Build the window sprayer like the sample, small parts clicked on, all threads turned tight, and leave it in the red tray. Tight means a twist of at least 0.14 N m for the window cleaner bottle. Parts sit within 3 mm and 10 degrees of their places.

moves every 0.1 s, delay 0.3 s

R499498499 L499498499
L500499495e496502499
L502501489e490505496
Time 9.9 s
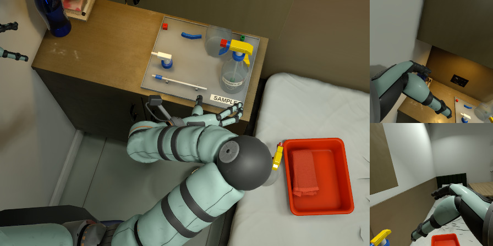C570 R521748349543547577590472466081t513490603i518589604m503590605e525686297 L400751391583545533538498407081t513510603i518411604m503411605e364784304

L505502481e485508492
L508504472e481510488
L511506465e477511486
L513506461e473510487
L513506462e473507489
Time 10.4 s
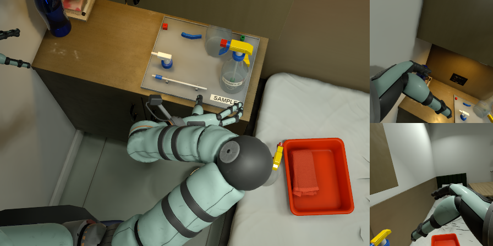C570 R521748349543547577590472466081t513490603i518589604m503590605e525686297 L402752385583545533538498408081t513510603i518411604m503411605e360787302

L512507465e476504491
L499498498
hold
hold
hold
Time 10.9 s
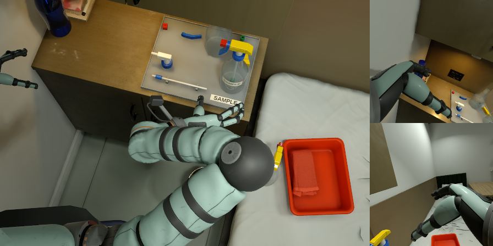C570 R522748349543548577590472466081t513490603i518589604m503590605e525686297 L406754374583546533538498408081t513510603i518411604m503411605e351790297

hold
B501498497
B503489487
B506475472
B509461457
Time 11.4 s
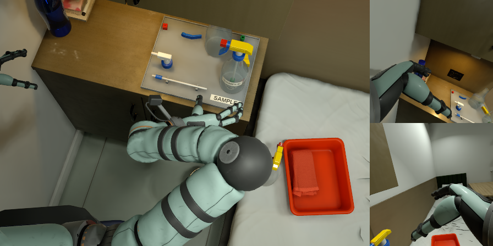C570 R521748349543547577590472466081t513490603i518589604m503590605e525686297 L406754374583545532538498407081t513510603i518411604m503411605e352790297

B511452447
B511446440
B511445439
B511449443
B510457451
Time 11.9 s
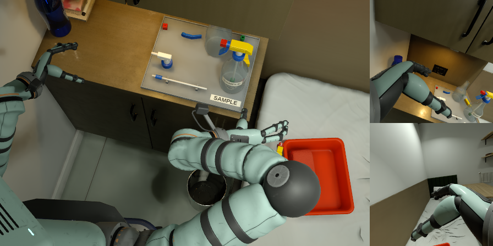C570 R553748338554548569584472453081t513490603i518589604m503590605e546686286 L442754379587545520523497403081t513510603i518411604m503411605e374790309

B507468463
B504482479
hold
hold
L495499501
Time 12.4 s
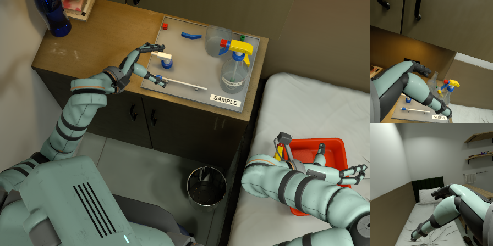C570 R590748315566548558574473439081t513490603i518589604m503590605e574685266 L489754376589546504505498400081t513510603i518411604m503411605e410791321

hold
hold
hold
hold
hold
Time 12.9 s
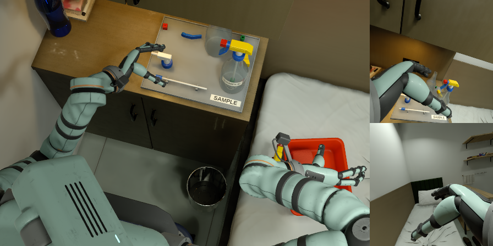C570 R588747315566547558574472438081t513490603i518589604m503590605e576686264 L488754377589545503505498400081t513510603i518411604m503411605e412790322

hold
hold
R499499499 L499499499
R500503499e495498505 L500503499e494502506
R500508499e490496510 L500507499e488505512
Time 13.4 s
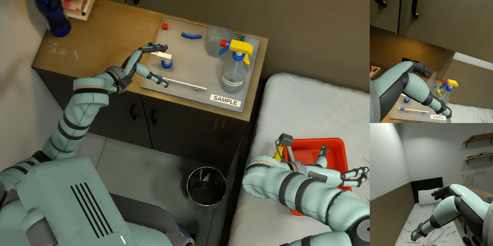C570 R589748315566547558574472438081t513490603i518589604m503590605e576686264 L489754376589545503505498400081t513510603i518411604m503411605e412790322

R498511500e490500510 L499511500e488510513
R498513501e490505509 L498515501e490514513
R498518500e491509510 L498519500e490517513
R499523499499500500500e492513513 L499522499e489519512
R500529501498500500500e495519518 L499525499e488519510
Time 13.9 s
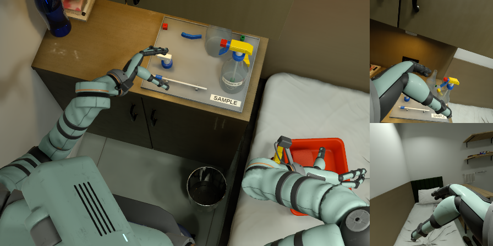C570 R590753315566547558574472439081t513490603i518589604m503590605e573685268 L489759376589546503505498400081t513510603i518411604m503411605e408793325

R500527503498501501500e499522514 L499522499499500500500e493520508
R500524503498501501500e502523509 L499518500e499521506
R500524502498500501500e503523509 L499518499e501522504
R500523502e503523508 L499517499e502522503
R499524503498500500500e502524510 L498518499e501522504
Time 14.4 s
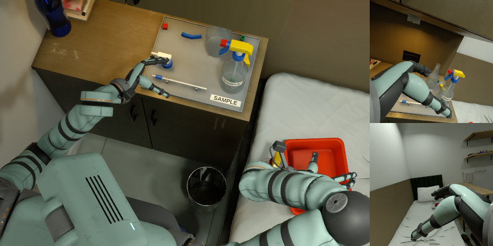C570 R590768317566550556574471439081t513490603i518589604m503590605e569694275 L489772377589546503505497400081t513510603i518411604m503411605e403803331

R500527504497500500500e502526513 L498520499e499523506
R500526504497500501500e503526510 L499518500e500522508
R500528504497500501500e503526511 L499518500e500522507
R500528503498500501500e503526512 L499519499e501523506
R500528503497500501500e503527513 L499519499e501524506
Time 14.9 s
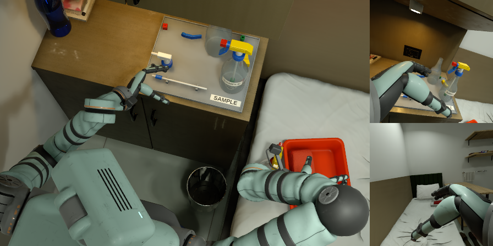C570 R591783319565553554574469440081t513490603i518589604m503590605e571707281 L489784377589546503505497400081t513510603i518411604m503411605e403816333

R500528504497500501500e504527512 L499518499e501522508
R500527504497500500500e504527512 L499517499e501521509
R500529503497500500500e503527514 L499519499e501523508
R500531504497500501500e503528515 L499520499e503525507
R500532504497500501500e504530514 L499519499e505526507
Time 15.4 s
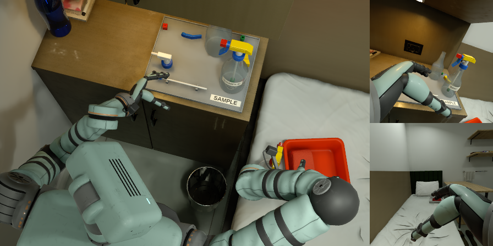C570 R591800321564557551575467442081t513490603i518589604m503590605e573722287 L489795377589546503505497400081t513510603i518411604m503411605e403829337

R500531504497500501500e505530513 L499518499e507526507
R500533504496500501500e504531515 L499519499e507527506
R500534504496500501500e504532516 L499520499e507527506
R500533503496500501500e504532515 L499518499e506525510
R500533503496500501500e504532515 L499517499e503523514
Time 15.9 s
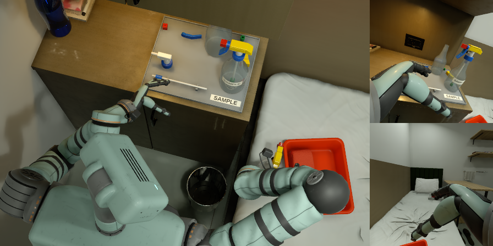C570 R592819324563561547575465444081t513490603i518589604m503590605e575738295 L489807377589546503505497400081t513510603i518411604m503411605e406843341

R500534503496500501500e504532516 L499518499e501522516
R500533503496500501500e504532515 L500517499e514529504
R500529503496500501500e505530511 L500517500e527534492
R500523502497500501500e507527505 L500518501499500500500e525532495
R500515501e505519503 L500515501498500500500e512521501
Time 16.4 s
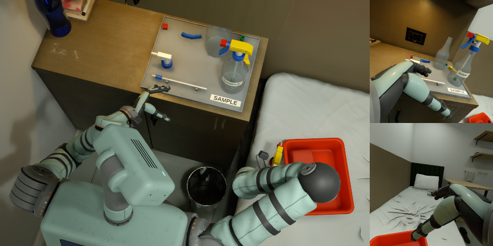C570 R592839326562566542576462447081t513490603i518589604m503590605e577756303 L489818377589546503505497400081t513510603i518411604m503411605e408857347

R500507500499500500500 L499508500e502509501
hold
hold
R499500499
hold
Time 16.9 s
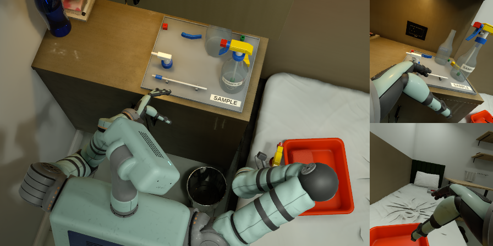C570 R593849327561569539577461449081t513490603i518589604m503590605e579767306 L489825378589546502505495400081t513510603i518411604m503411605e419871345

hold
R501496502506502502500e508504488 L500500503501501501500e494498506
R504492504513506504500e516506473 L500499507501502502500e488494515
R508487506520511507500e518507462 L499498515502503504500e482488525
R511484509527515509500e518510456 L497497526505504507500e481484529
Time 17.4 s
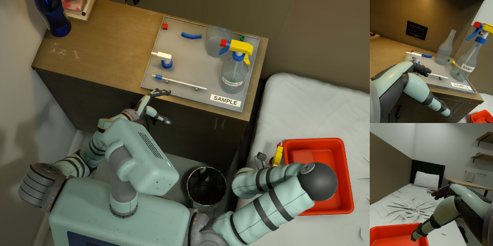C570 R593849327561569540576462448081t513490603i518589604m503590605e579767306 L489826378589546502505495400081t513510603i518411604m503411605e418871345

R513482510531517511500 L494493535507506510500e483480532
R513482510532519512500 L489489541508506512500e484474535
R512483509532520512500 L484482541508504514500
R510483508532521512500 L480477539508502515500
R510483507532521513500 L479474534508501514500
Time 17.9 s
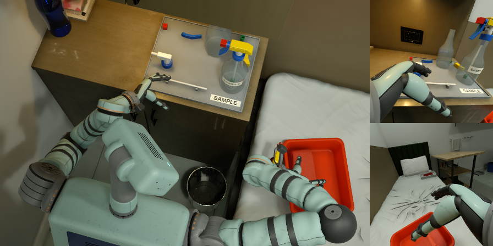C570 R599841333562557553562506421081t513490603i518589604m503590605e590774283 L488824391582558499496504400081t513510603i518411604m503411605e410863358

R509485506530522514500 L480475529506499512500
R508487506529522515500 L485480521504498509500
R507487507529523516500 L490485513503499506500
R505489506528523517500 L494492506
R504490506527523517500
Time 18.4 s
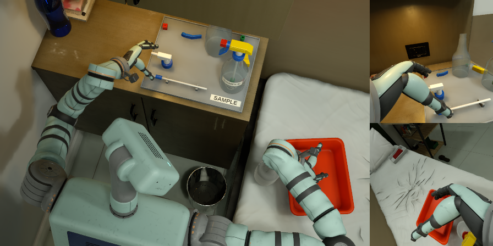C570 R605833338572542554517565426081t513490603i518589604m503590605e595792267 L477813411564576506491515401081t513510603i518411604m503411605e404844376

R503491507526524518500
R502492508525524520500
R500494509524523521500
R499495510524523522500
R498495511523523523500
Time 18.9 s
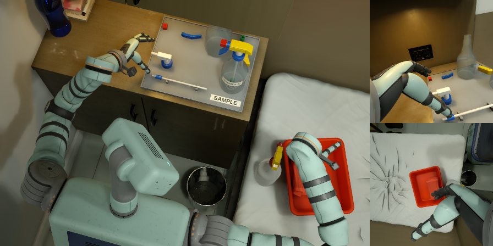C570 R609828342580544540464590474081t513490603i518589604m503590605e595801264 L475810414561579508491516402081t513510603i518411604m503411605e403840379

R496496512521523524500
R493496515521522526500
R491497517520521527500e499521505
R490497520519520528500
R487496523518519530500
